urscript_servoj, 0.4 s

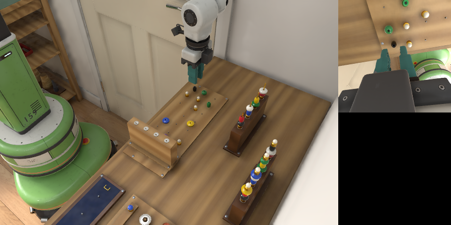R joints -88 69 104 94 -67 -78 -7, 687 248 66, 0 -1 -100, -7 -100 1, 22. Torso joints 572. Base. Camera 1015 -381 688, -38 55 -75, 84 54 -3
servoj([-1.5323, 1.1969, 1.8228, 1.6364, -1.1771, -1.3606, -0.1254])
rq_move(196)
set_torso([0.572])
set_base([0.000, 0.000, 0.0000])

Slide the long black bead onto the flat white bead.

servoj([-1.5392, 1.1847, 1.8338, 1.6252, -1.1645, -1.3489, -0.1156])
set_base([0.000, 0.000, 0.0001])
